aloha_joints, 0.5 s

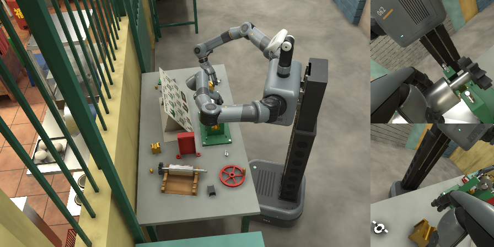R joints 85 67 -118 64 -32 85 38, 521 -322 90, 0 0 -100, -70 72 0, 96, tips 17 -13 122, 29 106 123, 6 106 125, -13 40 66. L joints 90 51 -81 107 135 -82 -91, 416 27 178, 0 1 -100, 94 35 0, 46, tips 16 -13 123, 26 -76 125, 6 -76 125, -15 -77 121. Torso joints 641. Base. Camera 53 1380 1547, 26 -63 -73, -95 -29 -9
[1.575, 0.885, -1.408, 1.862, 2.357, -1.430, -1.592, 0.48, 0.016, -0.013, 0.123, 0.026, -0.076, 0.125, 0.006, -0.076, 0.125, -0.015, -0.077, 0.121, 1.481, 1.170, -2.065, 1.119, -0.555, 1.489, 0.670, 1.00, 0.017, -0.013, 0.122, 0.029, 0.106, 0.123, 0.006, 0.106, 0.125, -0.013, 0.040, 0.066, 0.641, 0.000, 0.000, 0.000]

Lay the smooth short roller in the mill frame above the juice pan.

[1.520, 0.823, -1.469, 1.833, 2.278, -1.381, -1.628, 0.33, 0.021, -0.064, 0.104, 0.024, -0.046, 0.115, 0.006, -0.060, 0.120, -0.015, -0.068, 0.119, 1.485, 1.176, -2.065, 1.127, -0.557, 1.488, 0.672, 1.00, 0.017, -0.012, 0.123, 0.029, 0.105, 0.124, 0.006, 0.106, 0.125, -0.013, 0.041, 0.066, 0.640, 0.000, 0.000, 0.000]
